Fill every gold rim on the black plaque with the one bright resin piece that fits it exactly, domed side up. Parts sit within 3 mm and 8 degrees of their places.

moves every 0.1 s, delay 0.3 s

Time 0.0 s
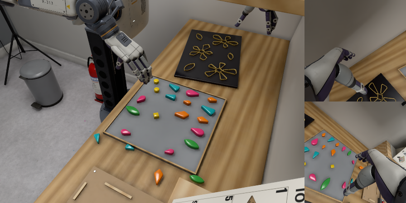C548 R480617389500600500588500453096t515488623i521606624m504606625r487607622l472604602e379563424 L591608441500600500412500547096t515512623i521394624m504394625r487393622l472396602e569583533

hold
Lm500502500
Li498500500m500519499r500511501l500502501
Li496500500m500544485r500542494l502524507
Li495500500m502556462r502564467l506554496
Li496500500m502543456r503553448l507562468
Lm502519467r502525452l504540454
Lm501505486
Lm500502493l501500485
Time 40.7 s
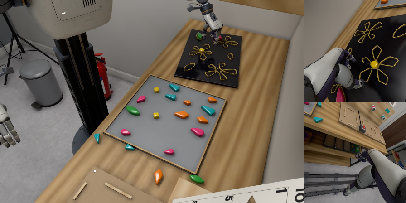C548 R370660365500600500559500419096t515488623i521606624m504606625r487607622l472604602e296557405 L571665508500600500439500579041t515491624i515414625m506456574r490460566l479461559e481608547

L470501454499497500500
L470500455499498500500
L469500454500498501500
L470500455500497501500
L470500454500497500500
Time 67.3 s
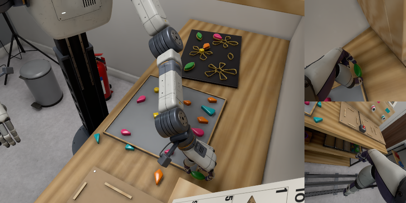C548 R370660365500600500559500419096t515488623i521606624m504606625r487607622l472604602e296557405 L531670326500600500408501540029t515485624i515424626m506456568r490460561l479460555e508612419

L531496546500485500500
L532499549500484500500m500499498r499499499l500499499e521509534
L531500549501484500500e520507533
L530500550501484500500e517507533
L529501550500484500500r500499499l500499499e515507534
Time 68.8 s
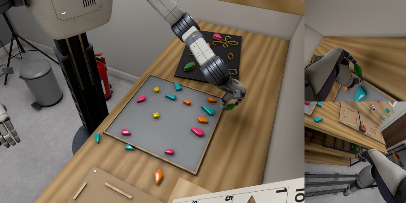C548 R370660365500600500559500419096t515488623i521606624m504606625r487607622l472604602e296557405 L573664396500600500409500459030t515484624i515424626m506455563r490458556l478458551e531621467

L518500554501484500500
L517500555501484500500
L516501555500484500500e501491533
L515500556500484500500
L514500556500484500500
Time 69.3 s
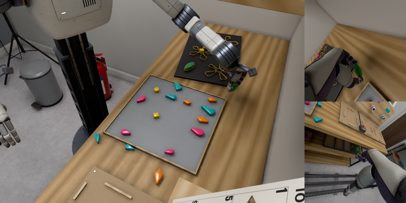C548 R370660365500600500559500419096t515488623i521606624m504606625r487607622l472604602e296557405 L583664423500600500424500435030t515484624i515424626m506455563r490458556l478458551e533619484

L513500557501484500500
L512500557501484500500
L512500556500484500500
L511501557500484500500
L509503556500484500500e496489525
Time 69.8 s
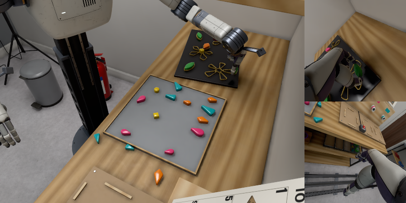C548 R370660365500600500559500419096t515488623i521606624m504606625r487607622l472604602e296557405 L591664452500600500445500416030t515484624i515424626m506455563r490458556l478458551e533615501

L507506552501484500500
L506508546501485500500
L504509534500487500500
L502507523500490500500
L500504511501494500500
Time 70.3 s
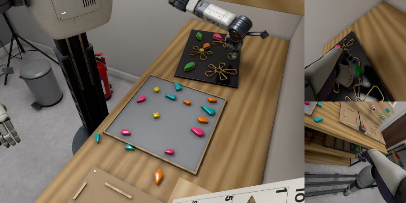C548 R370660365500600500559500419096t515488623i521606624m504606625r487607622l472604602e296557405 L597665481500600500471500404030t515484624i515424626m506455563r490458556l478458551e530610514

hold
hold
L500505500
L500510500
L500511500
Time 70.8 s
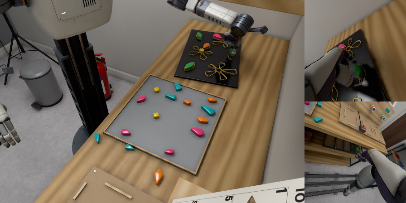C548 R370660365500600500559500419096t515488623i521606624m504606625r487607622l472604602e296557405 L598668491500600500486500401030t515484624i515424626m506455563r490458556l478458551e529610516

L501508500
L501505500
L500504500
L499504500
L500504500t501493499i501507499
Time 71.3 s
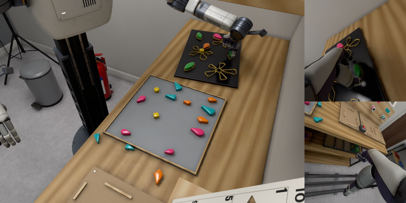C548 R370660365500600500559500419096t515488623i521606624m504606625r487607622l472604602e296557405 L598672491500600500486500401030t515484624i515424626m506455563r490458556l478458551e529612515

Lt500498500i500502500
Lt500501500i500499500
Lt500503500i500497500
Lt500505500i500495500
Lt500506500i500493500m500501505r500500503l501502502
Lt500502500m500502507r500501504l501502506
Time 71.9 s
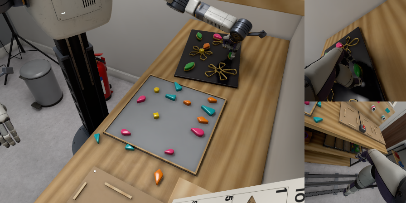C548 R370660365500600500559500419096t515488623i521606624m504606625r487607622l472604602e296557405 L598673491500600500486501401031t515485624i515423626m506455563r490458556l478458551e528612514

Li500498500m500502508r500502507l500501504
L500499500m500500506r500500504l500501503
L500495500m500499504r500500504l500500502
L499489499m500499503r500500502
L495485496500505500500r500500502l500500502
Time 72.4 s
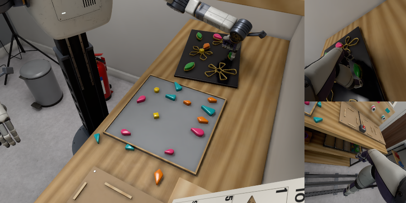C548 R370660365500600500559500419096t515488623i521606624m504606625r487607622l472604602e296557405 L598674491500600500486500401038t515490624i515416626m506457569r490459560l479460555e528612514

L489483491500511500500t500497500i500503500r500501503l501500503
L479485483500516500500r500501502e493491519
L470489476500518500500i500503500e491493518
L463494470500519500500t500496500i500503500l500500499e490497515
L460497467500519501500t500501500i500500499l500501500e491500511
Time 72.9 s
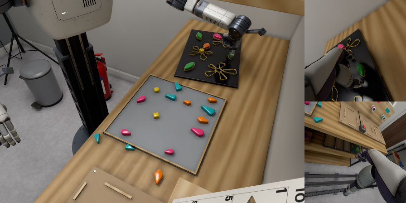C548 R370660365500600500559500419096t515488623i521606624m504606625r487607622l472604602e296557405 L596668490500600500479501402037t515489624i515417626m506456574r490459565l478461558e528610518

L459499466500519501500t500499500i500500499e493501507
L459500466500520501500t500501500
L459501466499520501500
L459501466499520501500l500499500
L460500467500519501500e499505496
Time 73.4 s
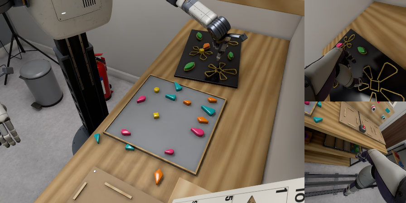C548 R370660365500600500559500419096t515488623i521606624m504606625r487607622l472604602e296557405 L578665475501600501448501415033t515486624i515420625m506456574r490460566l479461560e523609525

L460500466500519500500e501506493
L460500466500519500500e500509491
L459500465499520501500e499512488
L459500466499520501500e498514485
L459501466500520501500e497516483
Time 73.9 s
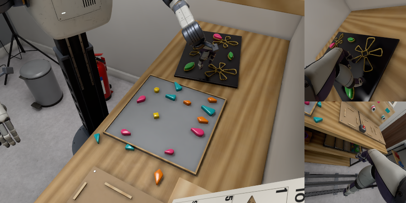C548 R370660365500600500559500419096t515488623i521606624m504606625r487607622l472604602e296557405 L556665458501600501422501438033t515486624i515420625m506456574r490460566l479461560e522611524

L459500466500520500500e496517480
L458500466500520500500e496518478
L459500466499519500500e495518477
L459501466499519501500e494518475
L459500466500520501500
